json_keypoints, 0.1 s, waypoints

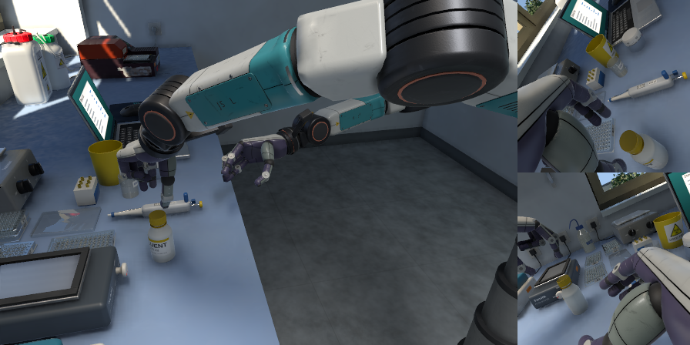R 579 252 113, -19 89 -42, 95 27 14, 60, tips 15 10 122, 21 85 123, 5 84 122, -13 86 119, -28 86 105. L 626 447 159, 9 3 -100, -95 30 -8, 51, tips 14 -15 122, 24 -81 123, 6 -80 123, -8 -30 71, -18 -31 63. Camera 160 827 509, 48 -73 -48, -84 -55 -1
{"right": {"points": [601.1, 145.4, 163.5, 540.7, 241.1, 107.1, 617.0, 262.5, 118.4], "thumb": [14.6, 9.9, 121.9], "index": [20.6, 85.3, 122.9], "middle": [4.5, 84.5, 122.5], "ring": [-12.9, 85.8, 119.1], "little": [-28.1, 86.0, 105.3]}, "left": {"points": [615.4, 444.2, 278.2, 592.1, 458.0, 156.0, 659.7, 436.9, 161.4], "thumb": [13.6, -14.6, 121.7], "index": [24.2, -80.8, 122.7], "middle": [6.3, -80.2, 123.0], "ring": [-8.3, -29.5, 71.1], "little": [-17.7, -30.5, 63.0]}}

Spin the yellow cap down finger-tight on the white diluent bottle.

{"right": {"points": [602.8, 145.0, 163.4, 541.6, 240.2, 106.8, 617.9, 262.2, 118.2], "thumb": [14.6, 9.6, 121.9], "index": [20.5, 86.4, 123.0], "middle": [4.6, 84.3, 122.9], "ring": [-12.9, 85.7, 119.1], "little": [-28.1, 86.2, 105.4]}, "left": {"points": [581.0, 441.3, 294.6, 560.7, 454.6, 171.2, 633.9, 439.7, 180.5], "thumb": [14.5, -12.1, 121.7], "index": [24.0, -83.0, 122.5], "middle": [6.3, -82.6, 122.9], "ring": [-8.5, -30.6, 73.3], "little": [-17.4, -31.5, 65.7]}}
